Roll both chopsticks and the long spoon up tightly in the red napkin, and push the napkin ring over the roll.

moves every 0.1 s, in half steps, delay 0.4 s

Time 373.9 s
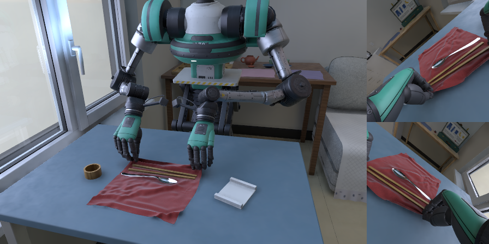C523 R454614448502600500470501404000t515541625i521551626m504550626r487547622l472549609e428576551 L504613434498600500530501595000t514460626i521449626m504451625r487453622l472451609e593571484

hold
R500486496 L499486496
R499472492 L497472493
R497466486 L495468487
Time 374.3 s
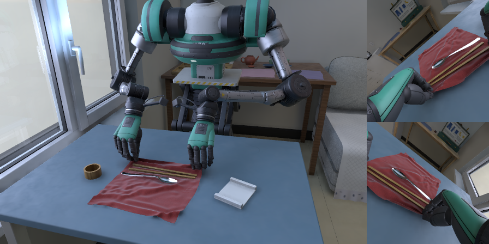C523 R454614448502600501470501404000t515541625i521551626m504550626r487547622l472549609e428576551 L504613434498600500530500595000t514460626i521449626m504451625r487453622l472451609e593571484

R496468482 L493468481
R493470477 L490470474
R491474471 L490476467
R488480464 L490482461
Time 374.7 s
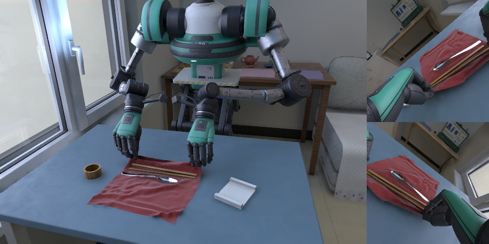C523 R454609447502600501470501404000t515541625i521551626m504550626r487547622l472549609e428575548 L503609432498600500530500595000t514460626i521449626m504451625r487453622l472451609e592570483

R487490460 L489490459
R486502458 L488502457e480488480
R486512458 L486510456
R488520462 L487518460
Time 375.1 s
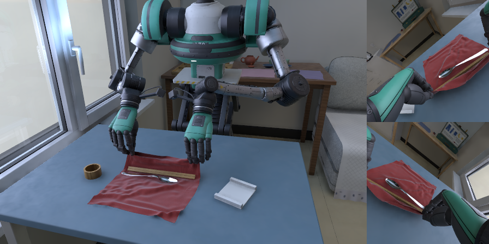C523 R452604440502600501470501404000t515541625i521551626m504550626r487547622l472549609e428574542 L501603425498600500530500595000t514460626i521449626m504451625r487453622l472451609e588569479

R490524467 L489524466
R490528474 L491528471500500500500
R493530475 L493532477
R495532481 L494532483
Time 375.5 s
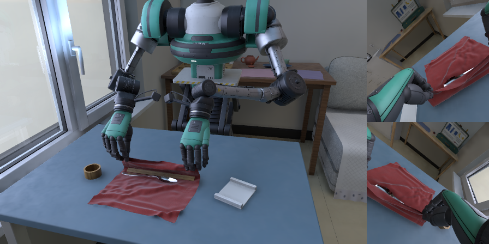C523 R449606431502600501471502404000t515541625i521551626m504550626r487547622l472549609e430573535 L498606416498600501530500595000t514460626i521449626m504451625r487453622l472451609e584567475

R496528489 L497530486
R498516494 L500518494
hold
hold
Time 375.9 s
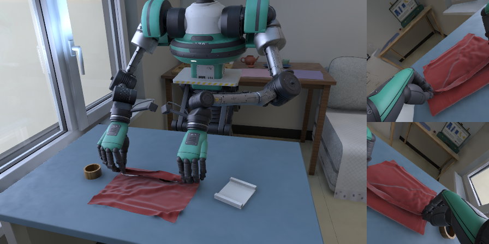C523 R447613426502600501471502404000t515541625i521551626m504550626r487547622l472549609e433573532 L496612411498600501530500595000t514460626i521449626m504452625r487453622l472451609e580567475

hold
hold
hold
hold
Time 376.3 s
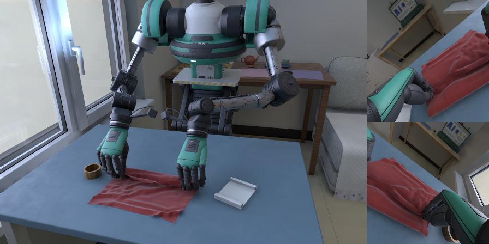C523 R447615425502600501471501404000t515541625i521551626m504550626r487547622l472549609e433573531 L496615410498600501530500595000t514460626i521449626m504452625r487453622l472451609e579567475

hold
Rt503525490 Lm500506497
Rt502517493i499492497m500498498r500504500l499504500 Lt502482493i500508497m500501498r500496500l499496501
Rt501501497i500505500m500507499r500508500l499510501 Lt501497497i500497499m500492499r500492500l501493500
Rt500491499i500511500m500513500r500512500l500515500 Lt501508499i500489500m501487500r500488500l501488500
Rt500488499i500514500m500513500r500509500l500511500 Lt500511499i500485500m500486500r501491500l500489500
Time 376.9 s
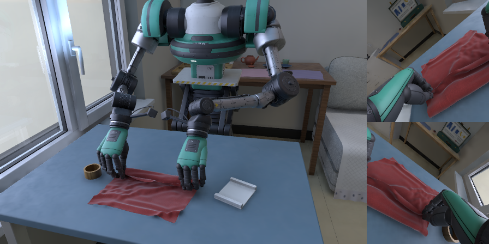C523 R447615425502600501471501404000t515541625i521551626m504550626r487547622l472549609e433573531 L496615410498600501530500595000t514460626i521449626m504452625r487453622l472451609e579567475

Rt500488501i499510499r500509500 Lt501512500i500489499m500490501r500491500l500494500
Rt500495500i500503499m500503500l501504500 Lt500506500i500496499m500496500r500494500l500494500
Rr500504500 Lt500501501i500501500
R500496500i500499500 L500496500m500501500
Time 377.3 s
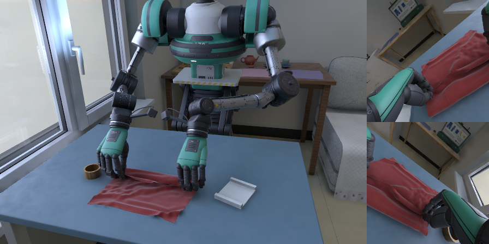C523 R447615425502600501471501404005t515538624i521558626m504558625r487556622l472560610e433573531 L496615410498600501530500595004t515462624i521443625m504443625r487444622l473442609e579567475

R499480496 L499478496t500499500
R496462491t500499500i500501500m500501500r500502500l500502500 L496462491t500501500i500499500m500499501r500499500l500498500
R492462478 L490464478i500499500
R487474464501500502500t500496500i500503500m500503500r500504500l500504500 L482474464t500502500i500498500m500498500r500498500l500498500
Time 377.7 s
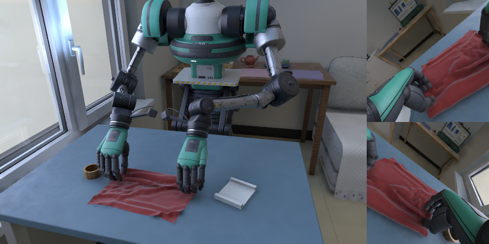C523 R447615425502600501471501404018t515530624i521564625m504564625r487563622l473565609e433573531 L496615410498600501530500595019t515470624i521436625m504436625r487436622l473435609e579567475

R478488446m500503500 L476488447501500497500t500503500i500497500m500497500r500497500l500497500
R473500433501500502500t500496500i500503500m500503500r500503500l500503500 L471498434t500502500i500499500m500498500r500498500l500498500
R471506434t500497500i500503500m500503500r500503500l500503500 L471506434t500504500i500496500m500496500r500496500l500496500
R474510442501500502500 L474512443499500498500
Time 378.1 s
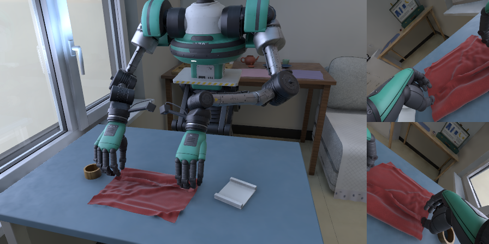C523 R445608422502600501470501404020t515530624i521564625m504564625r487565622l473567609e433571526 L494608406498600500530500595020t515471625i521435626m504436626r487436622l473433609e576564472

R483520461m500502500 L482520464
R493530481 L491528482
R498522494 L498522494
hold
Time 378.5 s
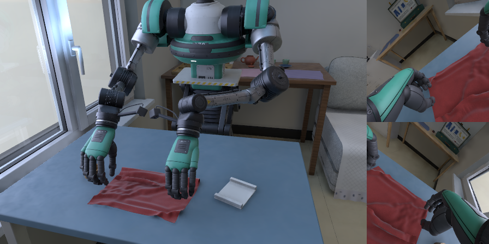C523 R440609409501600502471502404028t515525624i521568625m504568625r487569622l473571609e437564514 L488608393500600502530498595027t515474625i521432626m504432626r487432622l473430609e562558468

L500500500
hold
hold
hold
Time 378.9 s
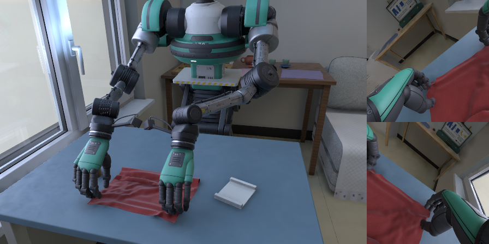C523 R438613405501600502471502404029t515525624i521569625m504570625r487570622l473572609e439563512 L487613389501600501530499595030t515476625i521430626m504431625r487430622l473428609e558557468

hold
hold
hold
R500500500
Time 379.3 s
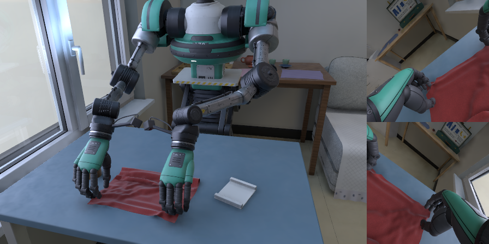C523 R438613405501600502471502404029t515525624i521569625m504570625r487570622l473572609e439563512 L487613389501600501530499595030t515476625i521430626m504431625r487430622l473428609e558557468

hold
hold
hold
hold
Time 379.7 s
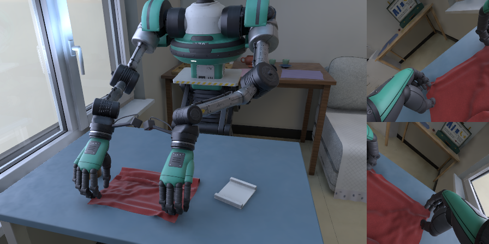C523 R438613405501600502471502404029t515525624i521569625m504570625r487570622l473572609e439563512 L487613389500600501530499595030t515476625i521430626m504431625r487430622l473428609e558557468

hold
hold
hold
hold
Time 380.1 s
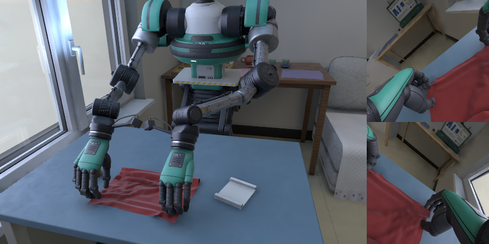C523 R438613405501600502471502404029t515525624i521569625m504570625r487570622l473572609e439563512 L487613389500600501530499595030t515476625i521430626m504431625r487430622l473428609e558557468

hold
hold
hold
hold
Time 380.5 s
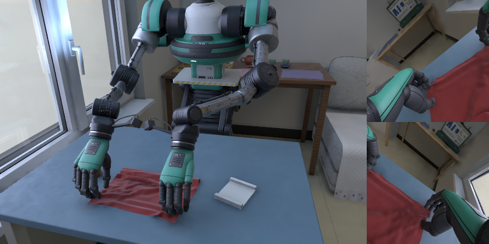C523 R438613405501600502471502404029t515525624i521569625m504570625r487570622l473572609e439563512 L487613389500600501530499595030t515476625i521430626m504431625r487430622l473428609e558557468

R500508500 L500506500
R500514500 L500514500
R500510500
L501504502
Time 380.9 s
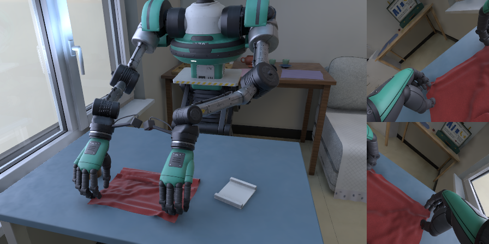C523 R438613405501600502471502404029t515525624i521569625m504570625r487570622l473572609e439563512 L487613389500600501530499595030t515476625i521430626m504431625r487430622l473428609e558557468

R501500502
hold
hold
R500504500 L500504500
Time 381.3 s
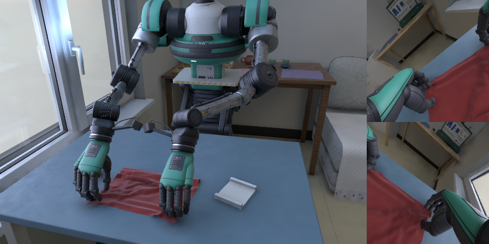C523 R438615404501600502471502404029t515525624i521569625m504570625r487570622l473572609e439563512 L487615389500600501530499595030t515476625i521430626m504431625r487430622l473428609e558557468

R500508500 L500508500
R500508500 L500508500
R500508500 L500508500
R500510500 L501510502
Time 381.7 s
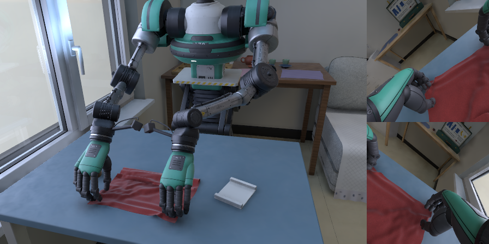C523 R438615405501600502471502404029t515525624i521569625m504570625r487570622l473572609e440563512 L487615389500600501530499595030t515476625i521430626m504431625r487430622l473428609e558557468

R500512500 L501510502
Ri500501501
R501512502t500500501i500502501
Rm500501501
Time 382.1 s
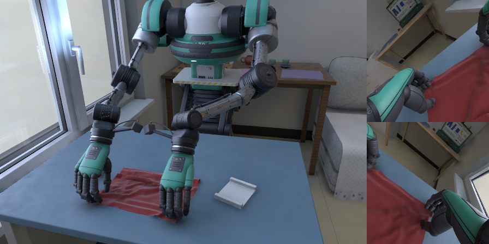C523 R438617405501600502471502404029t515525624i521569625m504569625r487570622l473572609e440563512 L486616389500600500530500595029t515476625i521431625m504431625r487430622l473428609e557557468

Lm500499500
Rt501502500i500498500m500498500r500497500l500498500 Lt500495500i500502500m500502500r500503500l500502500
Rt501505500i500495500m500495500r500494500l500495500 L502512499t500493500i500505500m500505500r500505500l500505500
Lr500506500
Rt500505500i500495500m500496500r500494500l500495500 Lt501493499i500505500m500505500r500506500l500505500
R498512501t500505500i500495500m500495500r500494500l500495500 Lt501493499i500505500m500505500r500506500l500505500
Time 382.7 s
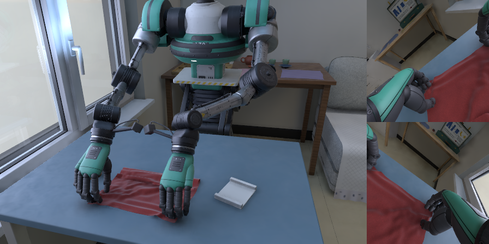C523 R438617404500600501471501404028t514525625i521568625m504569625r487570622l473572609e440563512 L486616389500600500530500595029t515475625i521431625m504431625r487431622l473428609e557557468

Rt500505500i500495500r500494500l500495500 Lt501493499i500505500m500505500r500506500l500505500
Rt500506500i500495500m500495500r500494500l500494500 Li500505500m500505500r500506500l500505500
Rt500506499i500495500m500495500r500494500l500494500 Lt500497500i500505500m500505500r500506500l500505500
Rt500507499i500495500m500495500r500494500l500494500 Lt500497500i500505500m500505500r500506500l500505500
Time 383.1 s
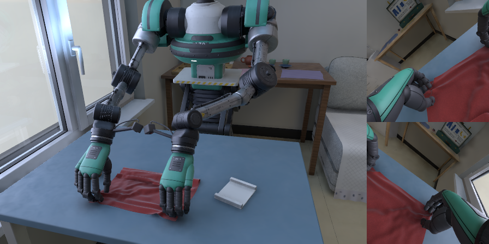C523 R438617405501600501471502404019t515529625i521562625m504563625r487562622l473565609e440563512 L486616389500600500530500595017t515469624i521437625m504437625r487438622l473435609e557557468

Rt500507499i500495500m500495500r500494500l500494500 L503512501t500497500i500505500m500505500r500506500l500506500
Ri500495500m500495500r500494500l500494500 Lt500496500i500505500m500505500r500506500l500506500
Rt500504500i500495500m500495500r500494499l500494500 Lt499496500i500505500m500505500r500506500l500506500
Rt500504500i500495499m500495500l500494500 Lt499496500i500505500m500505500l500506500
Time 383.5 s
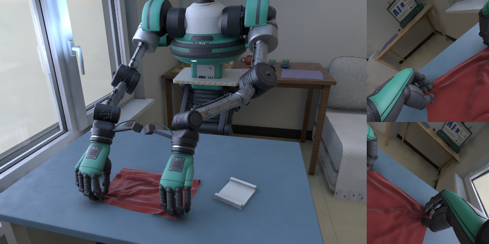C523 R438617405501600502471502404008t515534624i521556626m504557625r487555622l472558610e440563512 L486616389500600500530500595006t515465624i521442625m504444625r487446622l472441609e557557468

Rt500504500i500494498m500495500 L503514501t500495500i500505499m500505500
Rt500506500i500497499m500495500r500499500 L503514501t500494500i500501500
R499514503t500505499m500499500 Lt500494499i500504499m500501500
Rt501514495i499491497m500497498 Lt501486495i499509497m500504498
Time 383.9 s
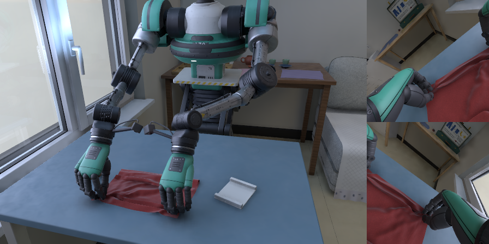C523 R438617404501600501471501404000t515538625i521552626m504551625r487548621l472551610e440563512 L486616389500600500530500595000t515462625i521448626m504449625r487452622l472448610e557557468

Rt502522491i499486495m500494497 L504512500t502478491i499515495m501507497
Rt503524490i498485494m501493497 Lt503475489i499516493m501508496
Rm501493497 Li498515494
Ri498486494 L503512501
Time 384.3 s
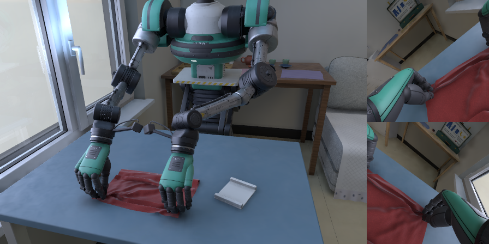C523 R438617404501600501471501404000t515539625i521552626m504550626r487547621l472549610e440563512 L486616389500600500530500595000t515461625i521448626m504450626r487453622l472451610e557557468

Ri501485494
hold
Rt503524490
R499512503 L503510501
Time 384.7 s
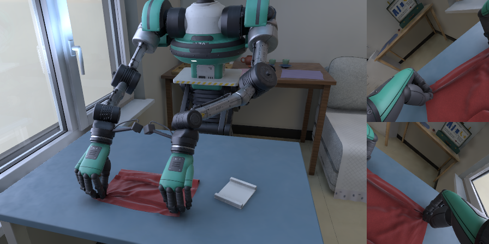C523 R438617404501600501471501404000t514540625i519551626m504550625r487547621l472548610e440563512 L486616389500600500530500595000t514461625i517449626m504451625r487453622l472451609e557557468

R499506503 L503504501
R500500504 L503494503
R500492504 L505482507
R501484504 L505470513
R504476509 L504466518
R506472515 L504466518
R506472517 L500478513
